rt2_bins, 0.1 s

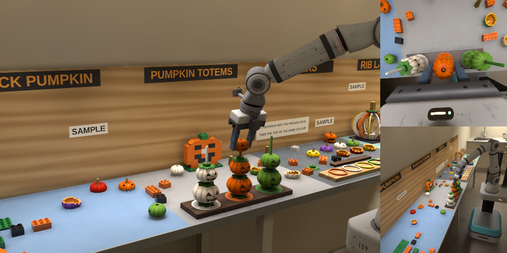R 342 -391 992, 0 -31 -95, -100 1 0, 52. Base. Camera 1152 578 1334, -52 -82 -22, -84 54 1

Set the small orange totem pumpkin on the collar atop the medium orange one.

0 128 128 125 128 128 128 146 128 128 128
